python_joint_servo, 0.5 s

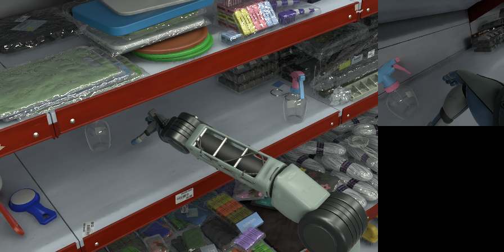R joints 81 2 49 85 -31 32 103, 801 -452 72, 86 -11 -50, -12 -99 0, 81, tips 13 -17 100, 18 96 100, 3 97 102, -10 97 98, -24 94 81. Camera 417 691 833, 18 -83 -53, -98 -17 -6
arm.servo_j([1.405, 0.035, 0.850, 1.476, -0.533, 0.557, 1.789])
arm.gripper.move(0.081)
arm.move_thumb(0.013, -0.017, 0.100)
arm.move_index(0.018, 0.096, 0.100)
arm.move_middle(0.003, 0.097, 0.102)
arm.move_ring(-0.010, 0.097, 0.098)
arm.move_little(-0.024, 0.094, 0.081)

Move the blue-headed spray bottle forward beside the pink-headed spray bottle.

arm.servo_j([1.354, 0.131, 0.921, 1.409, -0.748, 0.630, 1.941])
arm.move_index(0.017, 0.096, 0.100)
arm.move_ring(-0.010, 0.097, 0.099)
arm.move_little(-0.024, 0.095, 0.081)
